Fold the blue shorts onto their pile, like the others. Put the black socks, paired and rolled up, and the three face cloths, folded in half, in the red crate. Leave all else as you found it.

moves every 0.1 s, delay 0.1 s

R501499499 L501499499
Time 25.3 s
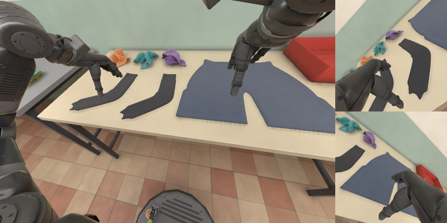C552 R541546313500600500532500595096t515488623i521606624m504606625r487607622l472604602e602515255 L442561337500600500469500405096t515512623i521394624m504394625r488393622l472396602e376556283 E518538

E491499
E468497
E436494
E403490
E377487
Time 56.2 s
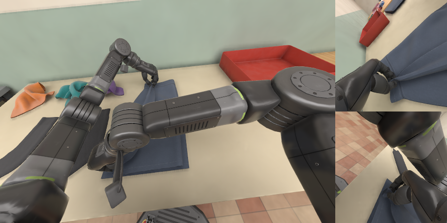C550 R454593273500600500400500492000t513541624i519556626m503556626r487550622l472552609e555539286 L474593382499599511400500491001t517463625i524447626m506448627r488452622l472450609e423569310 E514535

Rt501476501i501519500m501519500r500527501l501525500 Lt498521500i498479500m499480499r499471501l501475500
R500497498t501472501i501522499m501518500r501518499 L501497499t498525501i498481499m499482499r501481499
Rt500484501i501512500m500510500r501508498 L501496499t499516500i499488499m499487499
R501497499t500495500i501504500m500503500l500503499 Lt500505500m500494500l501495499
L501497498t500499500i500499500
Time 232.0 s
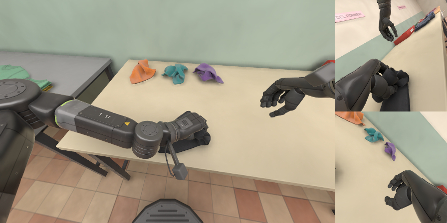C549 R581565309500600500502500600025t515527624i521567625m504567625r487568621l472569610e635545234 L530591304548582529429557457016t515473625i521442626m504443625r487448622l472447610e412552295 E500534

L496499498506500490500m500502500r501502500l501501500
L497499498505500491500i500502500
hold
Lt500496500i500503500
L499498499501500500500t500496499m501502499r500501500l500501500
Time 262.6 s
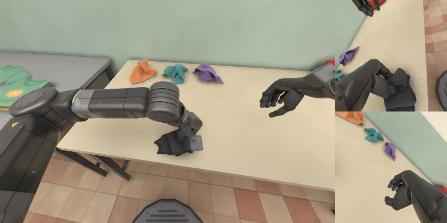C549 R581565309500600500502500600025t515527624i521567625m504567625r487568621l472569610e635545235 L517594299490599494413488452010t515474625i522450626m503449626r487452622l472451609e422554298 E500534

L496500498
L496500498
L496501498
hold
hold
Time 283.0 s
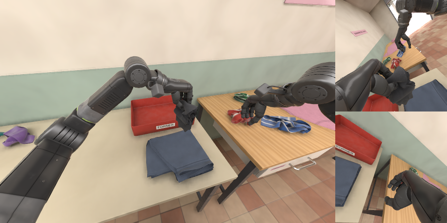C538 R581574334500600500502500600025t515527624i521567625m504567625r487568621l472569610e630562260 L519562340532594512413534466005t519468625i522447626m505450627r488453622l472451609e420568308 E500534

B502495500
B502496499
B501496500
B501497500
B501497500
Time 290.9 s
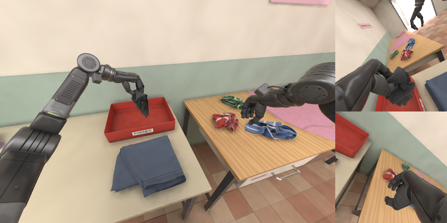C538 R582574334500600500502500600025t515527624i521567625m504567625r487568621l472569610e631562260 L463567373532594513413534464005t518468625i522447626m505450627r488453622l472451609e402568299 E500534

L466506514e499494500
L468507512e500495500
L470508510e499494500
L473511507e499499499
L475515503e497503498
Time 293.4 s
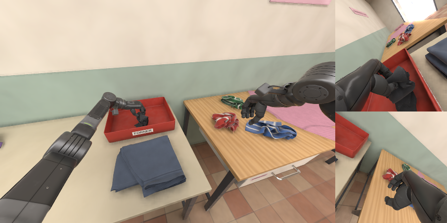C538 R582574334500600500502500600025t515527624i521567625m504567625r487568621l472569610e631562259 L461618393531594513413534464005t519468625i522447626m505450627r488453622l473451609e422581305 E500534

L513509505
L512507504
L507503502
hold
hold
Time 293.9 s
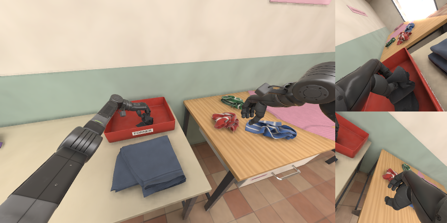C538 R581574334500600500502500600025t515527624i521567625m504567625r487568621l472569610e630562259 L467622395531594513413534464005t518468625i522447626m505450627r488453622l472451609e429578307 E500534

hold
hold
hold
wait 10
Le506499501
hold
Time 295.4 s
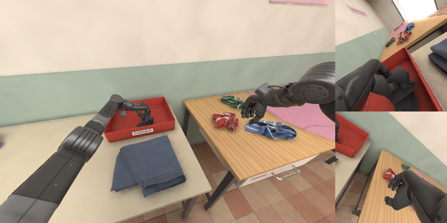C538 R582574334500600500502500600025t515527624i521567625m504567625r487568621l472569610e631562259 L467622396531594513413534464005t518468625i522447626m505450627r488453622l472451609e430578307 E500534

Le508502501
hold
Le508502501
hold
Le508501501
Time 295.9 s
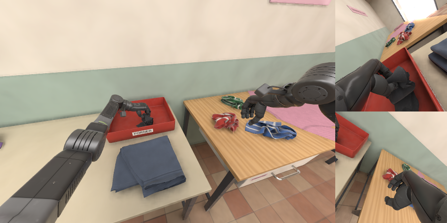C538 R582574334500600500502500600025t515527624i521567625m504567625r487568621l472569610e631562259 L467623396532594513413534464005t518468625i522447626m505450627r488453622l472451609e433580308 E500534

hold
Le507499501
hold
Le508498502
hold
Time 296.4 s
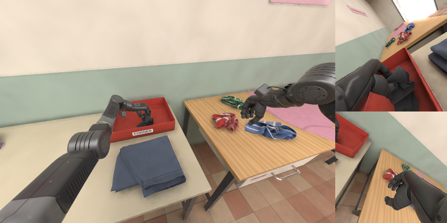C538 R581574334500600500502500600025t515527624i521567625m504567625r487568621l472569610e631562259 L467623396531594513413534464005t518468625i522447626m505450627r488453622l472451609e436580308 E500534

Le508498502
hold
Le507496502
hold
Le506495502
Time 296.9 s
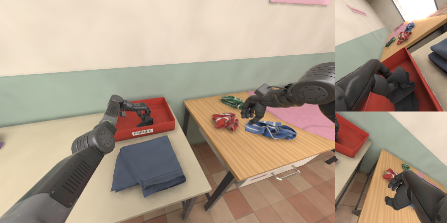C538 R581574334500600500502500600025t515527624i521567625m504567625r487568621l472569610e631562259 L467623396532594513413534464005t518468625i522447626m505450627r488453622l473451609e439579308 E500534

L499499499
Le505494502
L499499499500500499500
L503499500501500497500
L503502500502499495500
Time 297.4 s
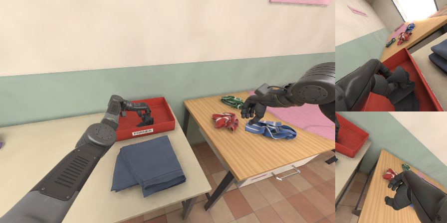C538 R581574334500600500502500600025t515527624i521567625m504567625r487568621l472569610e630562259 L467623396533593513414536464005t518468625i522447626m505450627r488453622l472451609e440576309 E500534

L505503500504498493500
L505505500505498491500
L503506500505498490500
L499508500504498490500
L497510498503499492500
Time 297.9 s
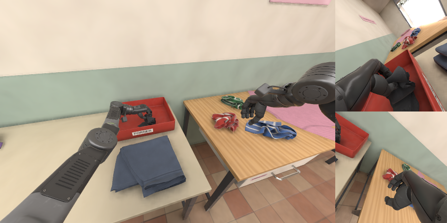C538 R581574334500600500502500600025t515527624i521567625m504567625r487568621l472569610e630562259 L470626397546586521422551465005t518468625i522447627m505450627r488453622l472451609e439581308 E500534

L495510495503500495500
L492507495502500497500
L490505495
L486502495500500500500
L484502494499500501500
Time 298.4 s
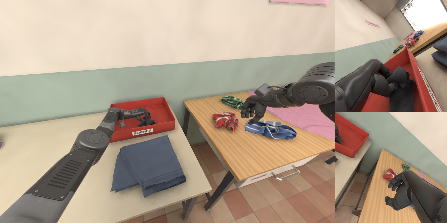C538 R582574334500600500502500600025t515527624i521567625m504567625r487568621l472569610e631562259 L466630396551583523424556466005t518468625i522447627m505450627r488453622l473451609e433582307 E500534

L483502494
L486503494
L488503494500500501500
L488503495
L490503495
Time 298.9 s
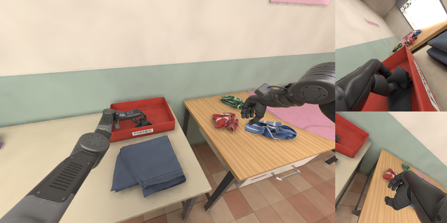C538 R582574334500600500502500600025t515527624i521567625m504567625r487568621l472569610e631562259 L459632393549584523423554465005t518468625i522447627m505450627r488453622l473451609e433585306 E500534

L490503496
L492504496499500500500
L493502497
L496500497500500501500
hold
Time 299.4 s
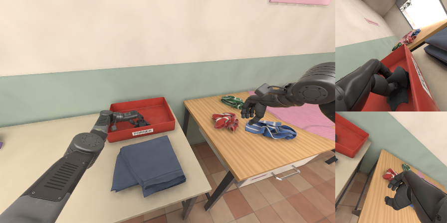C538 R582574334500600500502500600025t515527624i521567625m504567625r487568621l472569610e631562259 L456633392548585522423553465005t518468625i522447627m505450627r488453622l472451609e430585305 E500534

hold
L499499499
hold
hold
hold
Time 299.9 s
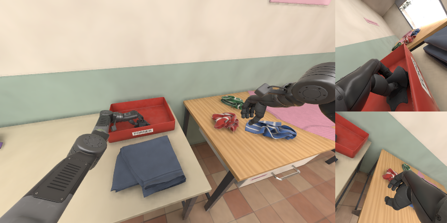C538 R582574334500600500502500600025t515527624i521567625m504567625r487568621l472569610e631562259 L456634392548585522423553465005t518468625i522447627m505450627r488453622l472451609e431586305 E500534

hold
hold
L500499498
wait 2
L497501497
L494502496t500470487i498519492m500508495r499496501l499497501
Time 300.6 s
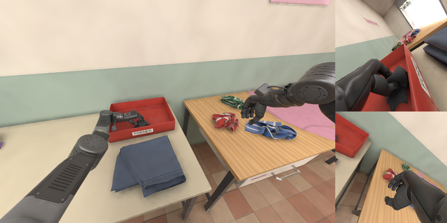C538 R582574334500600500502500600025t515527624i521567625m504567625r487568621l472569610e631562259 L456634392548585522423553465005t518468625i522447627m505450627r488453622l473451609e432587305 E500534

L492503496t498488495i499502498m499493499r499486502l498488502
L491502496t497506499i500486500m499482499r499475502l499481501
L491502496499500500500t497511500i502483500m499481499r500482500l500481500
L491501495499500501500t498514500i501482499m500483498r501491498l501489499
L492500495i501487497m500491499r501495498l501491499
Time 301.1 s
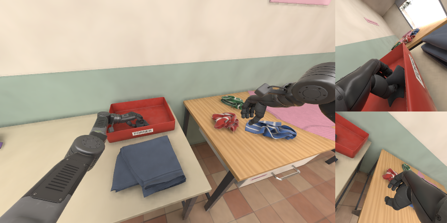C538 R582574334500600500502500600025t515527624i521567625m504567625r487568621l472569610e631562259 L451635391548585522423552464032t515476624i521430627m504430625r487431622l471430610e429587305 E500534

L493500495t500503500i500496498m500497499l501495499
L492499496i500501500m500501501
L491499496t500496500i499499501m500499500r500501500l501500500
L492499496t501489499i500502500m500501500l500502500
L492499495499500501500t501482497i500507499m500504499
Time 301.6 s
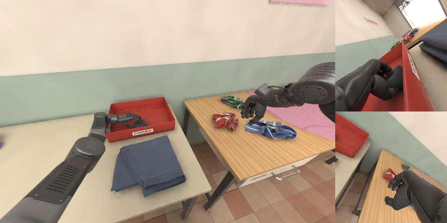C538 R582574334500600500502500600025t515527624i521567625m504567625r487568621l472569610e631562259 L448636389547585521422552465036t515476624i521425625m504426625r488429621l473426609e429588304 E500534

L492499495t501483496i500508499
L492499495t500490497m500504499r500502500l500502500
L491499496t500499500m500503500r500504500l500504500e498497501
L491499495t500504502i500499500l500504500e498497501
L492498495t499506503m500501501r500503500l500503500e498499500
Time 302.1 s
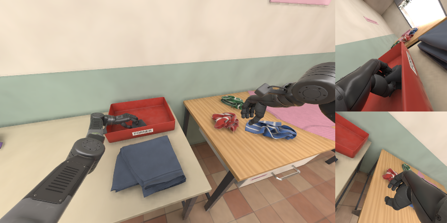C538 R582574334500600500502500600025t515527624i521567625m504567625r487568621l472569610e631562259 L443636387547586521422551464017t516463622i521432624m504432625r488433621l472431609e429589304 E500534

L492499496500500501500t499505502r500502500l500502500e498501499
L495499497t500504501r500502500l500502500
Li500500501
Lt500502501i500499501
hold
Lr500501500l500501500
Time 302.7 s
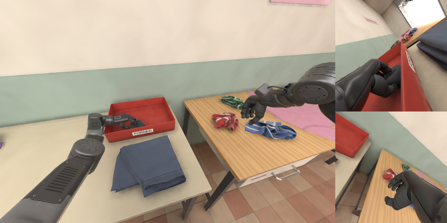C538 R582574334500600500502500600025t515527624i521567625m504567625r487568621l472569610e631562259 L441636386546586521421550464024t515470624i521430625m504432625r488435621l472433609e429589303 E500534

Lm500501500
L498498498499500502500t500501500m500501500r500500501
L496496497498501505500t500506500i500496500m500496500r500494501l500494501
L495492496497501507500t500513500i500492500m500491500r500489500l500488500
L496488496497500508500t500515500i500491500m500489500l500487500
L497484497497500507500r500490499l501490499
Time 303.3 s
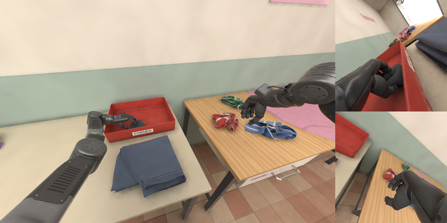C538 R582574334500600500502500600025t515527624i521567625m504567625r487568621l472569610e631562259 L440633385538591517417542463042t515480625i521423625m504424625r488427622l472424610e434590304 E500534

L499479497497500506500r500493500
L499475497497500505500
L501476496498500505500l500499500
L501476496498500505500
L502477496498500504500
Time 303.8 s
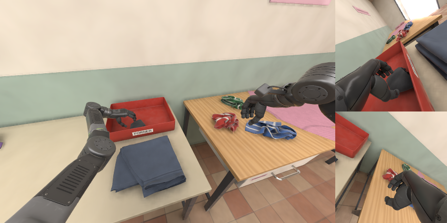C538 R582574334500600500502500600025t515527624i521567625m504567625r487568621l472569610e631562259 L439624384530595514414533461051t515486624i521421625m504421625r488420622l473418609e440588305 E500534

L503478497498500504500
L503480496498500504500
L503482496498500503500e503499501
L503485497499500502500e500501500
L502490497499500502500e499501500
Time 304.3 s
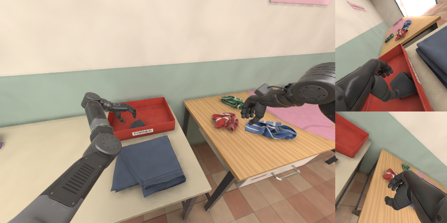C538 R582574334500600500502500600025t515527624i521567625m504567625r487568621l472569610e630562259 L441613382523597511412525460051t515486624i521421625m504421625r488420622l473418609e443587306 E500534

L501494498
hold
hold
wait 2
L498499499
hold
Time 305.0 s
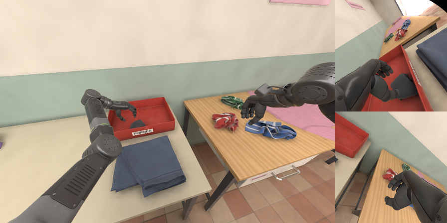C538 R582574334500600500502500600025t515527624i521567625m504567625r487568621l472569610e631562259 L441612382521597510411524460051t515486624i521421625m504421625r488420622l473418609e444587306 E500534

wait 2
L499499500
L497497500
L494492500502500502500
L490486501503500504500e495498501
L487480502505500506500e491498501
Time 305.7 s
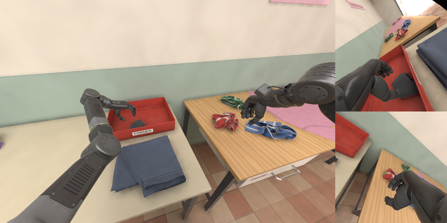C538 R582574334500600500502500600025t515527624i521567625m504567625r487568621l472569610e631562259 L439609383519597512411522460051t515486624i521421625m504421625r488420622l473418609e442586306 E500534

L484475502506500507500e488496501
L481469501506499509500e487494501
L478464501507498510500e483493501
L474457501509495511500e478493501
L469450500510492511500e473492499
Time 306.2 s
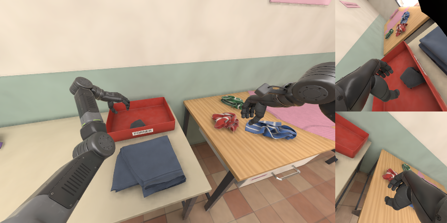C538 R582574334500600500502500600025t515527624i521567625m504567625r487568621l472569610e631562259 L428592385502597525409512459051t515486624i521421625m504421625r488420622l473418609e434583307 E500534

L465443498511488510500e467491497
L466439495512485508500e461491494
L471437491514484507500e457491491
L481441486513486507500e455490487
L492449482512489506500e455489484
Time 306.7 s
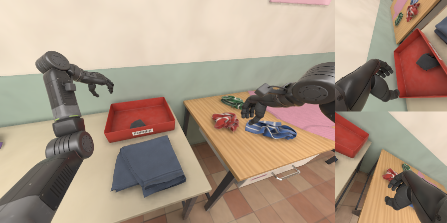C538 R582574334500600500502500600025t515527624i521567625m504567625r487568621l472569610e631562259 L413561382478588543421509440051t515486624i521421625m504421625r488420622l473418609e414578303 E500534

L502460478510491504500e454489480
L509471475508492500500e453489476
L513483473505493496500e454488472
L516492471503493491500e454486467
L518502469501493488500e458486465
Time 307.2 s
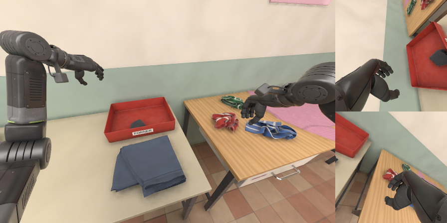C538 R582574334500600500502500600025t515527624i521567625m504567625r487568621l472569610e631562260 L417548370472582549431518430051t515486624i521421625m504421625r488420622l473418609e390572290 E500534

L519513467498494486500e462488463
L519521466494495485500e467489463
L518526466491495484500e471489463
L516529466489495484500e476489465
L514531466488495485500e479490466
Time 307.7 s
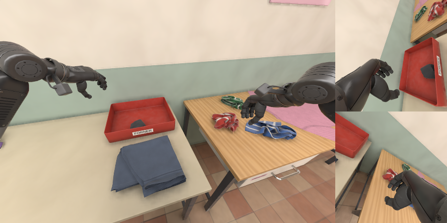C538 R582574334500600500502500600025t515527624i521567625m504567625r487568621l472569610e631562260 L428560353489592537444525421051t515486624i521421625m504421625r488420622l473418609e374566272 E500534

L512528467488495487500e484491471
L510524471488495488500e487492475
L508520475490495490500e490493478
L505515481492496492500e493495483
L504510487494497495500e495497489
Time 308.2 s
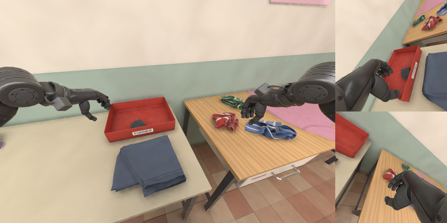C538 R582574334500600500502500600025t515527624i521567625m504567625r487568621l472569610e631562260 L433572339504598520455520413051t515486624i521421625m504421625r488420622l473418609e367562259 E500534

L502505493
L501501498499500499500
hold
hold
hold
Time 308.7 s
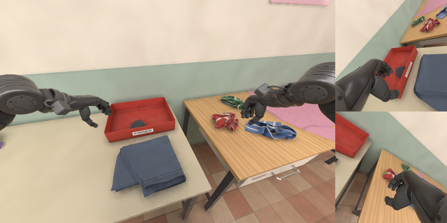C538 R582574334500600500502500600025t515527624i521567625m504567625r487568621l472569610e631562260 L434574336508598516457517411051t515486624i521421625m504421625r488420622l473418609e367562258 E500534

L500499499
hold
B499504502
B497512506
B494523511
B492534515
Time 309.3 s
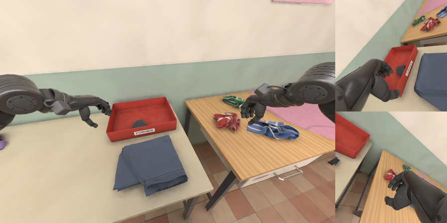C538 R581575334499600500502500600025t515527624i521567625m504567625r487568621l472569610e629562260 L433574336507599515457517411051t515486624i521421625m504421625r488420622l473418609e364562257 E500534

B489543520
B487549524
B486555526
B485560528
B484562529
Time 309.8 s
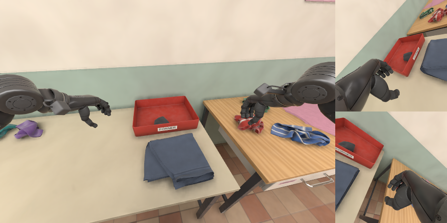C538 R581574334500600500502500600025t515527624i521567625m504567625r487568621l472569610e634562259 L433574336508599515457517411051t515486624i521421625m504421625r488420622l473418609e370562260 E500534

B484562530
B484561529
B485558528
B486552525
B488546522
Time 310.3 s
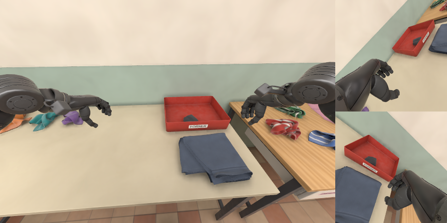C538 R582574334500600500502500600025t515527624i521567625m504567625r487568621l472569610e632562260 L434574336508598516457518411051t515486624i521421625m504421625r488420622l473418609e368562258 E500534

B490538518
B493529513
B495519509
B498509504
B500504501
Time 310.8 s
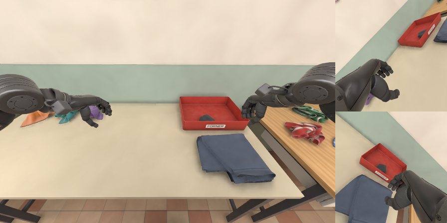C538 R582574334500600500502500600025t515527624i521567625m504567625r487568621l472569610e633562260 L434574336508598516457518411051t515486624i521421625m504421625r488420622l473418609e368562259 E500534

B501508500
B501516500
B501525500
B501532499
B502539499
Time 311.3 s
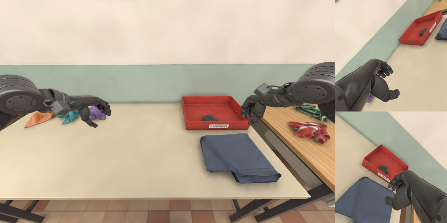C538 R581574334500600500501500600025t515527624i521567625m504567625r487568621l472569610e630562261 L433574336508598516457517411051t515486624i521421625m504421625r488420622l473418609e365562257 E500534

B502545500
B502550500
B503554499
B503558499
B503561500
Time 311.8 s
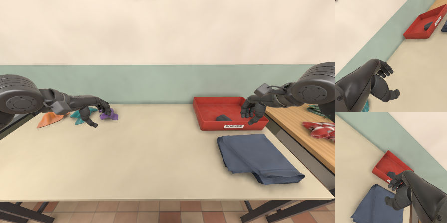C538 R581574334500600500502500600025t515527624i521567625m504567625r487568621l472569610e634562260 L433574336508598516457517411051t515486624i521421625m504421625r488420622l473418609e369562258 E500534

B503563500
B503566500
B503566499
B503566499
B503563499
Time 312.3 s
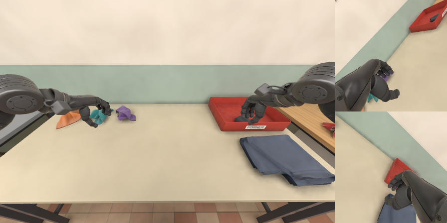C538 R582574334500600500502500600025t515527624i521567625m504567625r487568621l472569610e635562260 L434574336508598516457517411051t515486624i521421625m504421625r488420622l473418609e371562258 E500534

B503561500
B503560500
B503555500
B503551499
B502545499
